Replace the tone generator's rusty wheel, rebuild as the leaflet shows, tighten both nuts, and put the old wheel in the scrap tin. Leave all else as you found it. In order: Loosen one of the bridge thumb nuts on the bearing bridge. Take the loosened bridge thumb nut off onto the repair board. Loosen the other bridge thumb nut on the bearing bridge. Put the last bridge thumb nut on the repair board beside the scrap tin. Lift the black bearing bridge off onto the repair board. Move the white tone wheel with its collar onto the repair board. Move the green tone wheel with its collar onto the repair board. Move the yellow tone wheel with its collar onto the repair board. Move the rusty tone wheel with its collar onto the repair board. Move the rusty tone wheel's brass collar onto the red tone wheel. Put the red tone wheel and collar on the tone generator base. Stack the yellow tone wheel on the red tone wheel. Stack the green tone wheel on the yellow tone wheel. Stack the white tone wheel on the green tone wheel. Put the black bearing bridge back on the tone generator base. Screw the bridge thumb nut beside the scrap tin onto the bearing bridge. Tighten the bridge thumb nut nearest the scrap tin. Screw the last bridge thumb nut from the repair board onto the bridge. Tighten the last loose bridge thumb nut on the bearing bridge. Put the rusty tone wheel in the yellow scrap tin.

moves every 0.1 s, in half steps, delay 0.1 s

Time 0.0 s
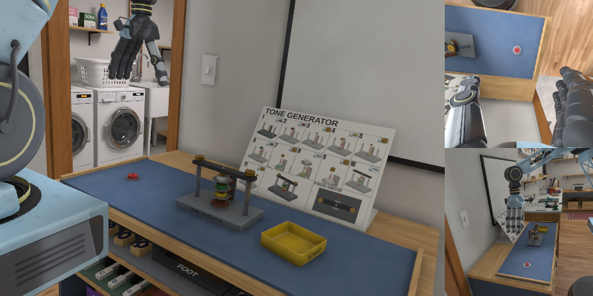C515 R437519512500600500415500552152t500408676i530590678m500590678r470590678e444413402

hold
Ri500503499r500503499
Ri500513494r500513494
Ri500520490r500520490
Ri500527483r500527483
Ri500521485r500521485
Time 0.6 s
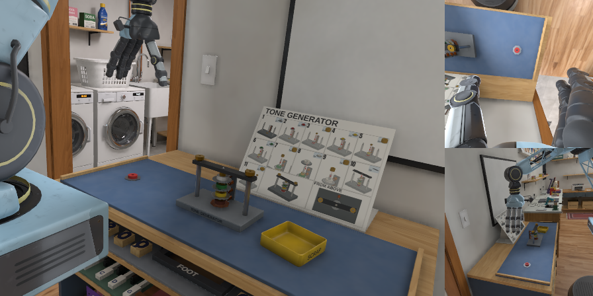C515 R437519512500600500415500552152t500407676i530611668m500590678r470611668e444413402

Ri500513490r500513490
Ri500507494r500507494
hold
hold
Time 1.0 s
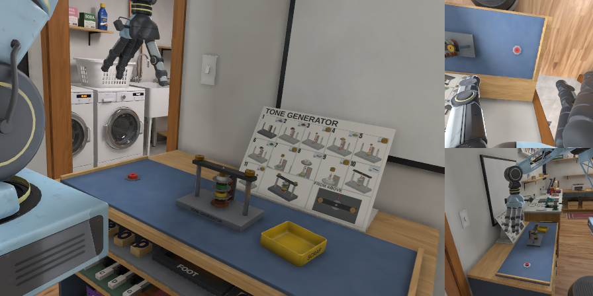C515 R437518512500600500415500552152t500407676i530624657m500590678r470624657e444413402

R505502495500504500500t500504500m500497500
R513506489501508502500t500507500m500493500
R526514478501530502500t500510500m500490500
R542522465501562502500t500510499m500490499
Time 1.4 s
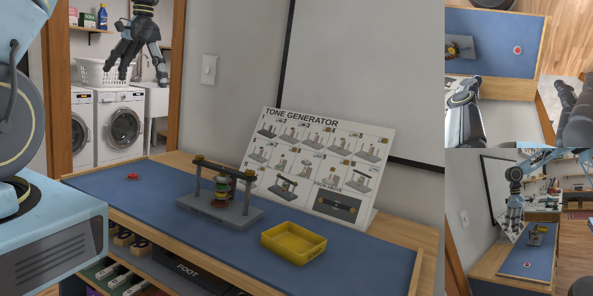C515 R440520509499600500421499561144t500415676i530625657m500582679r470625657e444412400

R547526462502584500500t500509499m500490499
R547526460502594500500t500508500m500490500
R544524464502594500500t500507500m500490500
R541522467502592500500t500506500m500490500
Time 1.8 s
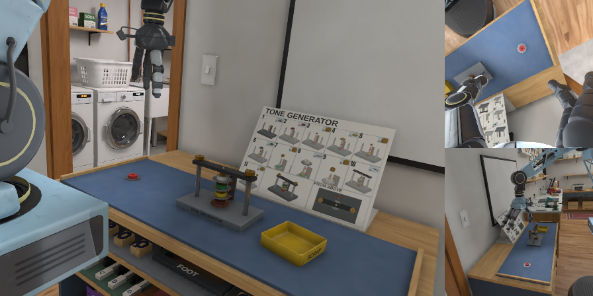C515 R450526501499600502478497598121t500425676i530625657m500569678r470625657e442409394

R539518468502592500500t500507500m500489500
R534518469502590500500t500507500m500489500
R534518471502586499500t500508499m500489500
R533518473500586498500t500509499m500489500
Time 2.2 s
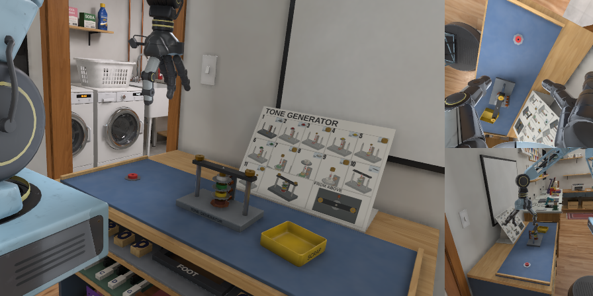C515 R458530494501600504545496589100t500433676i530625657m500556678r470625657e439407391

R532518473500588498500t500509500m500489498
R531518475500588498500t500509500m500488492
R532518473500586498500t500509500m500489487
R532518473500586498500t500509500m500490485
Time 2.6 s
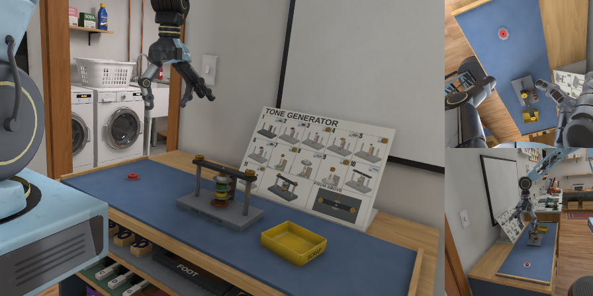C515 R466534489504600502591495541074t500443676i530625657m500540670r470625657e437407390

R531518475501586496500t500509499m500491490
R533516475501586496500t500510494m500490495
R533518473500588498500t500511489m500491499
R536520472499592498500t500511485m500495500
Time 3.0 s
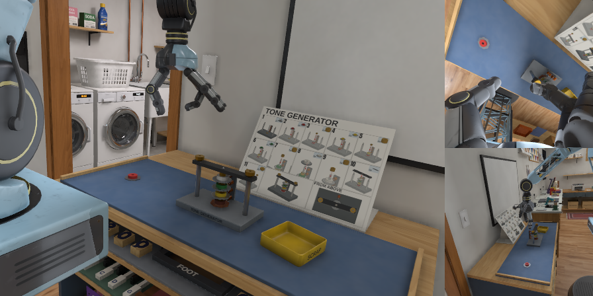C515 R473538483506600499597494475049t500456671i530625657m500528660r470625657e435407392

R538522470499596498500t500510487m500496500
R538522470499598498500t500509492m500498500
R541524467498600500500t500507497
R544530466498602500500t500506500
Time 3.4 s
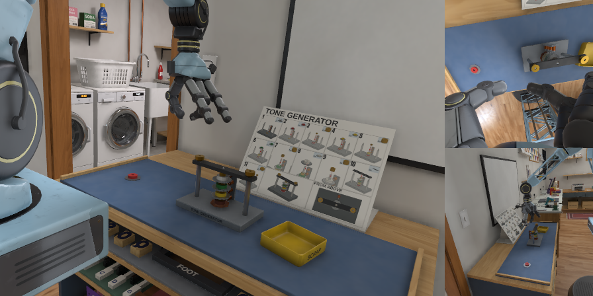C515 R481543476504600493553492416033t500468657i530625657m500525660r470625657e434409396

R543540467498602500500t500499503m500499500
R538550470496596499500t500504501m500499500
R530556479496580499500m500501500
R517552488498548500500m500501500
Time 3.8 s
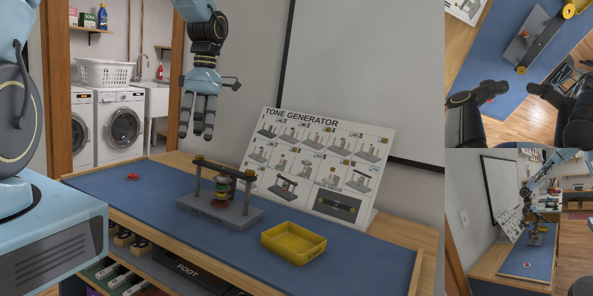C515 R489554470498599490484490402029t500471658i530625657m500524660r470625657e434414405

R508538494498518500500
R500522498500504500500
R500512500
hold
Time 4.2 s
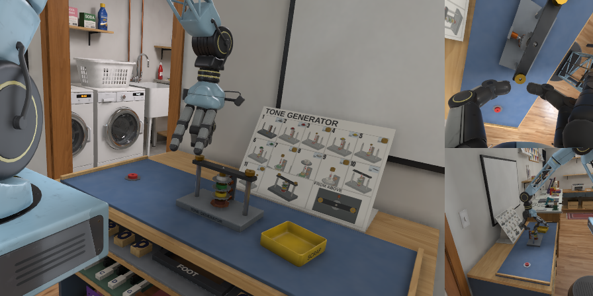C515 R490560469497599490476489404029t500473658i530625657m500525660r470625657e435416409

hold
R500500500
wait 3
R500504500
R500508502
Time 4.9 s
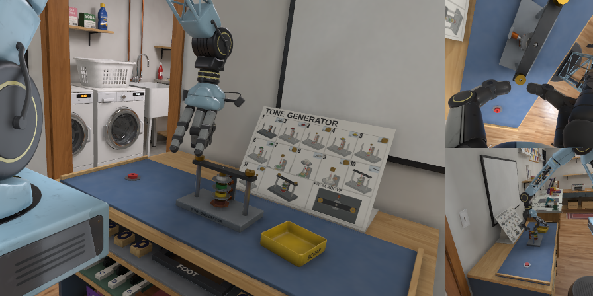C515 R490560469497599490476489404028t500473658i530625657m500525660r470625657e435416409

R499510504
R499510504
R500510502
R500512502
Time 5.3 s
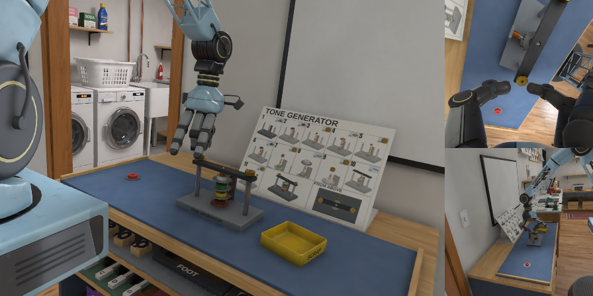C515 R490563470497599490476489404028t500473658i530625657m500525660r470625657e435417411

R500512500
R502512500
R502510500
R500510502
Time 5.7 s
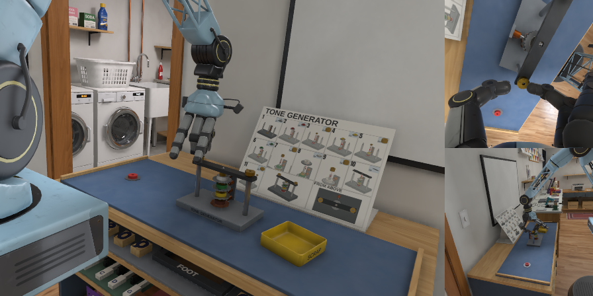C515 R490565470497599490476489404029t500473658i530625657m500525660r470625657e436419412

R500500500
Rm500499501
Rm500499501
hold
hold
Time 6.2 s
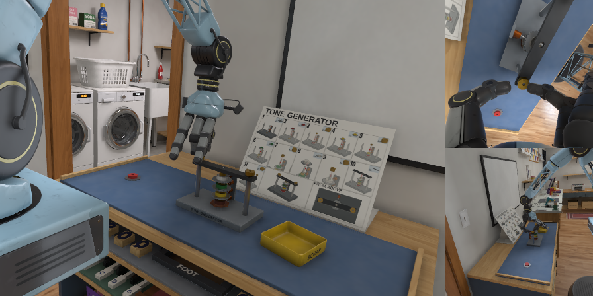C515 R490565470497599490476489404028t500473658i530625657m500525660r470625657e436419412

hold
R499500498498510500500
R500498492498518500500
R500498490498524501500
R501498488498528501500t500501500m500498500
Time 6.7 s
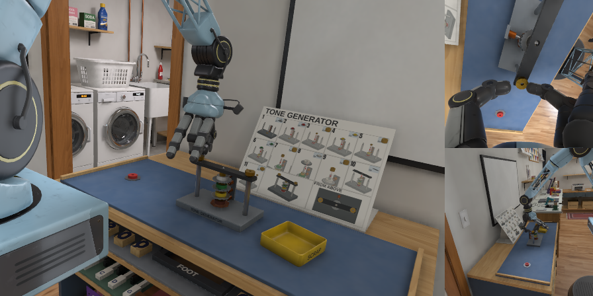C515 R490565469496599489465488407028t500473658i530625657m500524660r470625657e435419412

R500502492498524501500t500505500m500495500
R499504496500516500500m500495500
R500504500500508500500m500495500
R500502500500504500500t500503500m500495500
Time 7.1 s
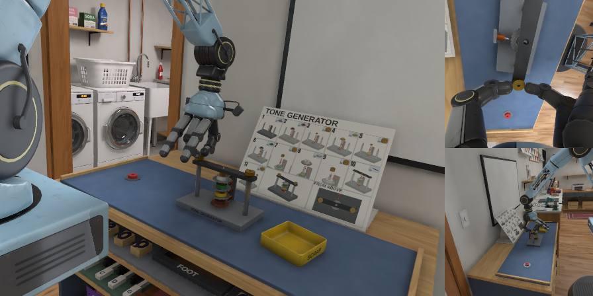C515 R490565467494599489453487413019t500477658i530625657m500519660r470625657e435419413

Rt500498500m500499500
Rt500506496i500496503m500487493r500496503
Rt500514491i500493506m500475484r500493506
Rt500520487i500493506m500467476r500493506
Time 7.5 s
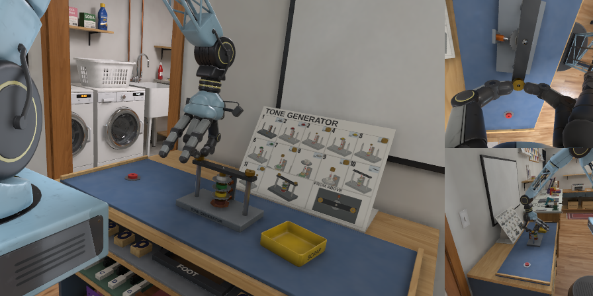C515 R490565467494599489452487413018t500478658i530621660m500519661r470621660e434419413

R500500500500496500500i500492506r500492506
R500500500500478500500t500521487i500492506m500465475r500492506
R500500500498452500500i500492505r500492505
R500500500498424500500i500492505r500492505
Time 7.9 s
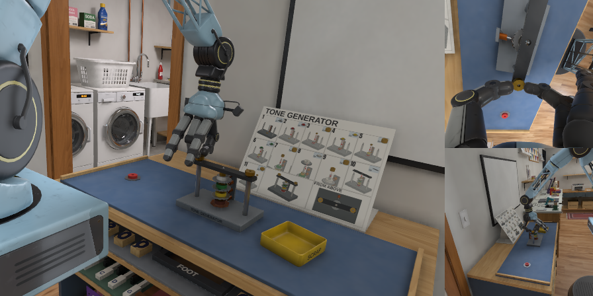C515 R490565467496599487469487406018t500478658i530612667m500519661r470612667e435419413

R500500500500402500500i500492505r500492505
R500500500500394500500i500492505r500492505
R502500500500396500500i500492505r500492505
R502500500500400500500i500491504r500491504
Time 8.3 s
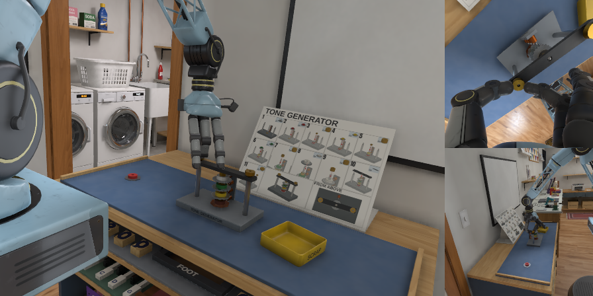C515 R490565467506599488543487411018t500478658i530602673m500519661r470602673e437416408

R502500500500400500500
R502500500500402500500
R502502500498406500500i500498501r500498501
R502502500498408500500
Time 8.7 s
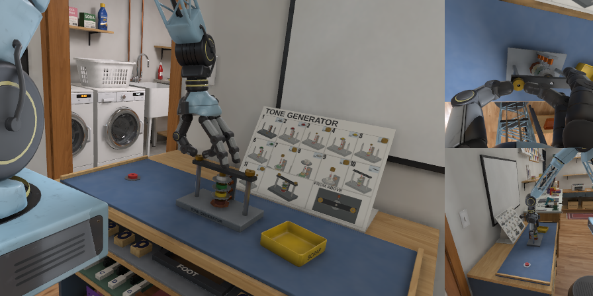C515 R490565467513599496593486465018t500478658i530595676m500519661r470595676e442412401

R504502501500410502500
R504502501500414502500
R504502501500416500500
R504502501500418500500e540494473
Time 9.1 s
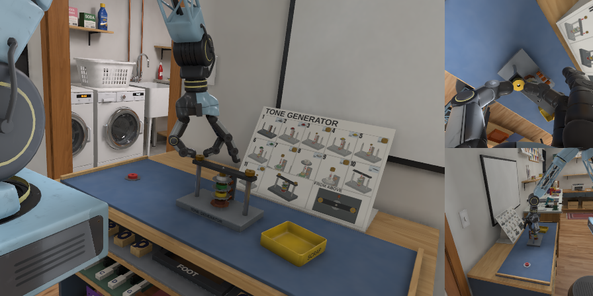C515 R490565467512599504594487531017t500478658i530594676m500519661r470594676e448410395

R504502501500420500500
R504502501498422500500
R504502501498424500500
R504502501500424500500
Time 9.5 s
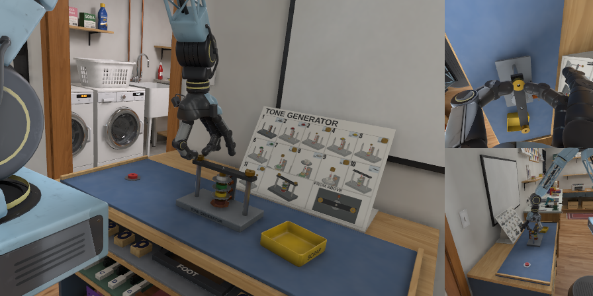C515 R490565468508599510560487579017t500478658i530594676m500519661r470594676e456409389

R504502501500424500500
R504502501500424500500
R503504503500422502500
R503504503500420502500e563514479
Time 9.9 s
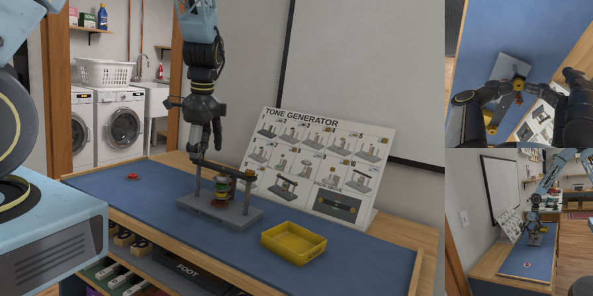C515 R490565468501599513505487599017t500478658i530594676m500519661r470594676e466410384

R503504503500420500500
R502504500500418500500
R502504500500416502500
R501504502500412502500
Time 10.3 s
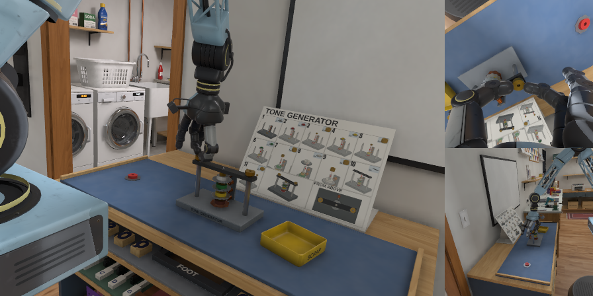C515 R490565468493599511445487582017t500478658i530594676m500519661r470594676e479414380

R502504500500408500500
R502504500500406500500t500521487m500465473
R502504500498404501500
R502506500498404501500e565542498
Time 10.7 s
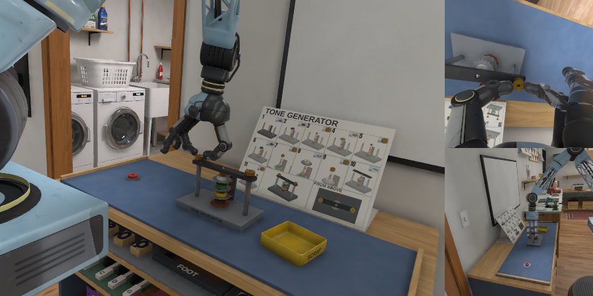C515 R490565468488599503404487525017t500478658i530594676m500519661r470594676e491420378

R502506500500402502500
R502506500500398502500
R500506500498396500500
R500506500498396500500
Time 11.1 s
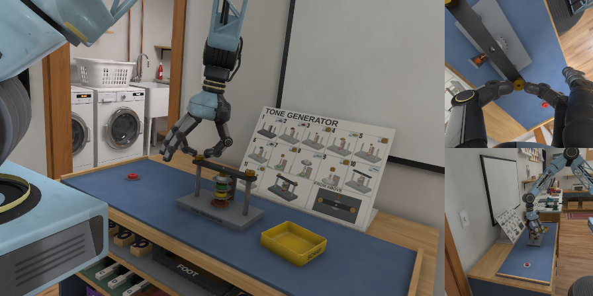C515 R490564468489599493414487450017t500478658i530594676m500519661r470594676e503428378

R500506500500398502500
R502506500500398502500
R502506499498410500500e534534504
R502506499498430500500t500520488m500466474
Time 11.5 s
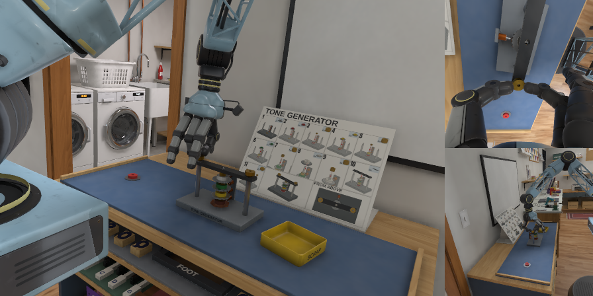C515 R490564468497599488472487405017t500478658i530594676m500519661r470594676e510435379

R502506499498458501500t500510495m500482490
Rt500499500m500499500
R502506499500500500500m500501500
Rt500499500
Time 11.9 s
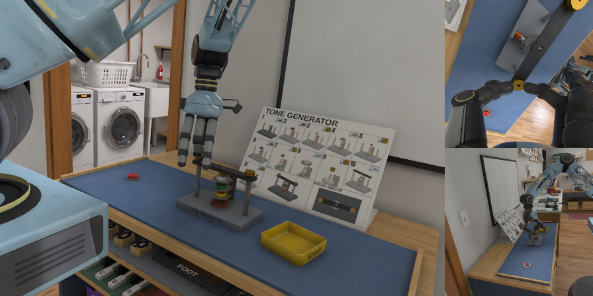C515 R490565468499599487490487401018t500478658i530594676m500519661r470594676e512437379

Rt500498500m500501500
Rt500497500m500502500
Rt500494500i500504498m500507500r500504498
Rt500496500i500515492r500515492
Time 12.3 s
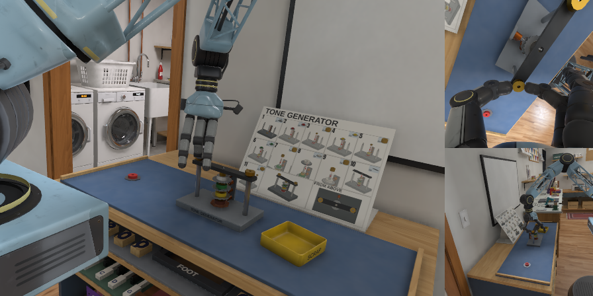C515 R490565467499599487490487401024t500475658i530595676m500522661r470595676e512437379

Rt500499500i500517491m500503499r500517491
R500500500500514500500i500516490m500499499r500516490
R500500500500536500500i500514490r500514490
R500500500500562500500i500512491m500499500r500512491
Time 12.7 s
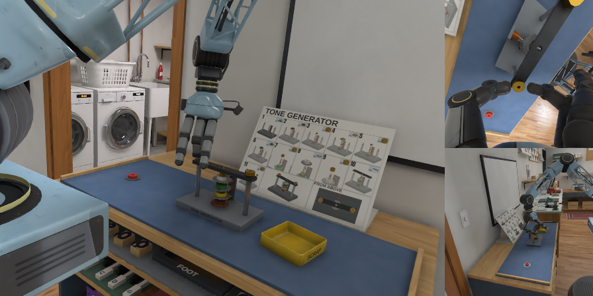C515 R490565467498599487477487404028t500473658i530615664m500525660r470615664e511436379

R500500500500586500500
R500498500502600500500i500505496r500505496
R500498498502604500500
R500500498502604500500
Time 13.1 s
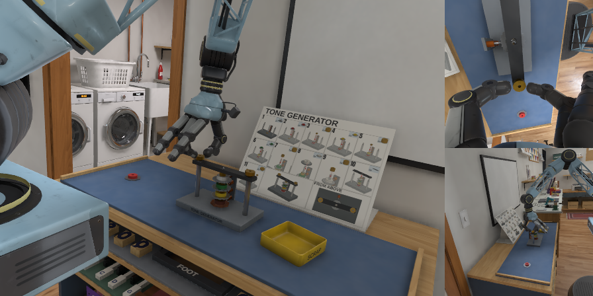C515 R490565468490599492419487443027t500474658i530624658m500524660r470624658e504430378

R500500500502604500500i500501499r500501499
R500498500500602500500
R500498498500600500500
R500498500502598500500
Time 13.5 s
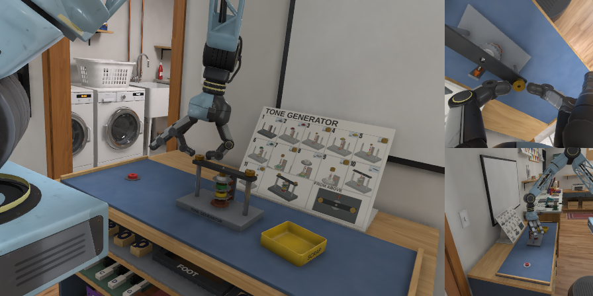C515 R490565468488599501402488518027t500474658i530625657m500524660r470625657e493422378

R500498498502596500500
R500498498502594500500
R498500500502592500500
R498500500500590500500
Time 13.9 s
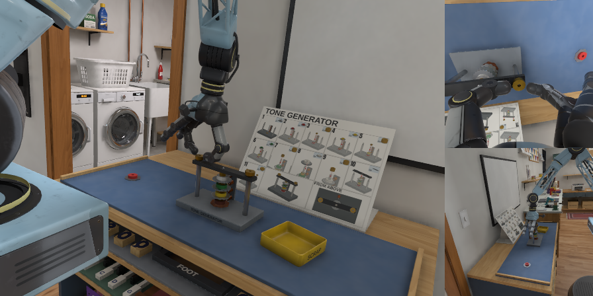C515 R490565468492599510440487579027t500474658i530625657m500524660r470625657e481415380

R498498500500586500500
R500498500500582498500
R500498500500580498500
R498498500500580498500
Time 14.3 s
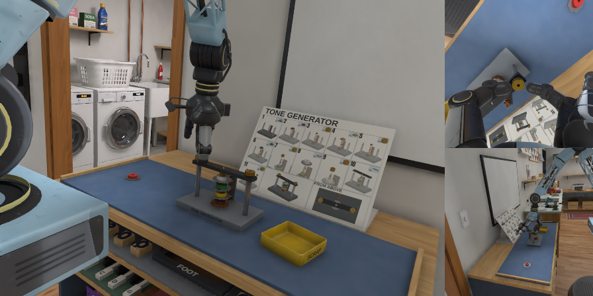C515 R490565468499599513499487599027t500474658i530625657m500524660r470625657e468411384

R498498500500578500500
R500498500500578500500
R500500500500578498500
R498500501500576498500
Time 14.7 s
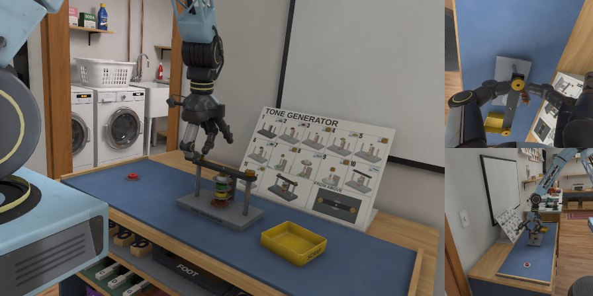C515 R491565468507599511556487582027t500474658i530625657m500524660r470625657e458410388

R498500501500576498500
R500500500500578500500
R500500500500580500500
R500500500499582498500e471506526
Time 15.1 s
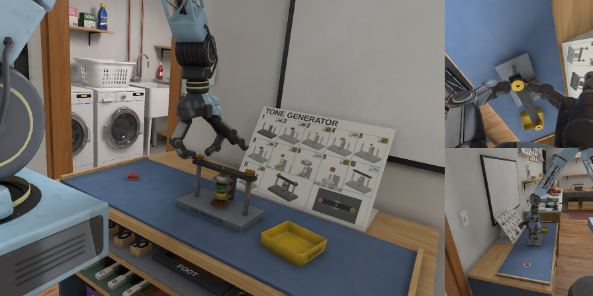C515 R491565468512599505593487535027t500474658i530625657m500524660r470625657e449410394

R500500502499584498500
R500500500500586500500
R500500500500588500500
R500500500500592500500
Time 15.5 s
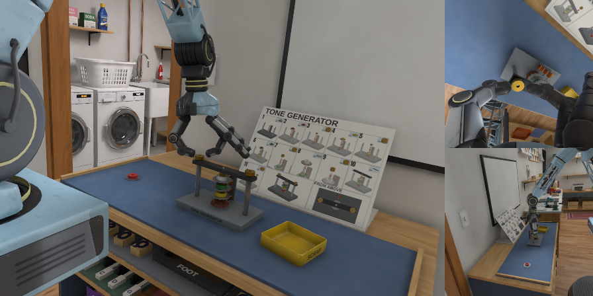C515 R490565467512599496595487470027t500474658i530625657m500524660r470625657e444412400

R500500502500594500500
R500500500500596500500
R500500500500598500500
R500500500500602500500
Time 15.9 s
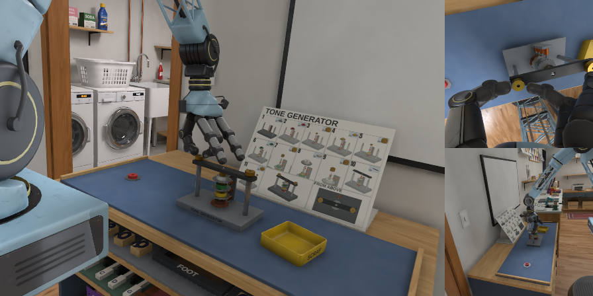C515 R490565467507599489549487414027t500474658i530625657m500524660r470625657e439415407

R502500500500604500500
R500500500500606502500
R500500500500602502500t500502500m500498500
R500500500500582500500t500505500m500495500
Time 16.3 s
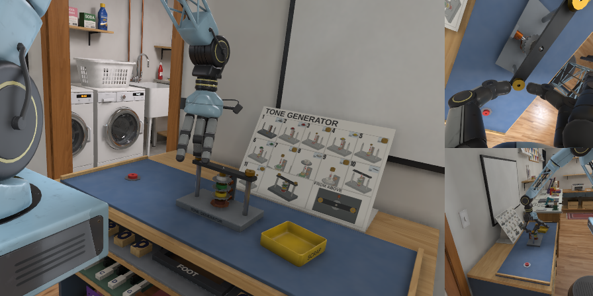C515 R490565468496599488472487405027t500474658i530625657m500524660r470625657e435418412

R500500498500556500500m500495500e484508515
R500500498500530500500t500504500m500495500
R502500500500512500500t500503500m500495500e485508511
Rt500498500m500499500
